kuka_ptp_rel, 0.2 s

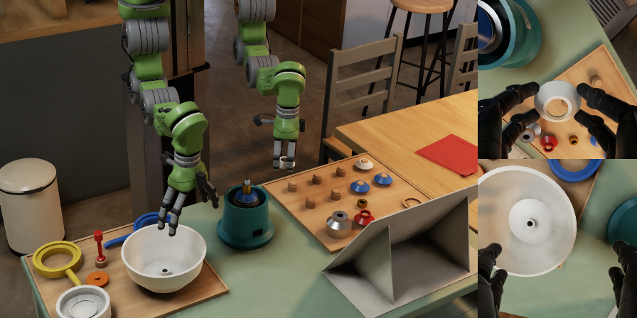R joints 23 -5 90 32 111 158 -10, 493 -368 184, 0 0 -100, -14 99 0, 126, tips 18 -74 147, 18 74 147, -18 74 147, -18 -74 147. L joints -29 -12 90 40 107 162 86, 452 -9 170, 0 1 -100, -64 77 1, 43, tips 19 30 146, 18 -29 146, -18 -29 146, -18 29 146. Torso joints 652. Base. Camera 1540 -1131 1144, -64 56 -53, 65 76 2

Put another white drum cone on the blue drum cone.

R: PTP_REL {A1 0.01, A2 -0.37, A3 -1.27, A4 1.42, A5 0.64, A6 -0.71, A7 0.63}
L: PTP_REL {A1 -4.65, A2 9.01, A3 -3.78, A4 -5.39, A5 0.63, A6 -0.70, A7 5.29}
L: GRIP(28.2)
SET_torso({t1 5.9})
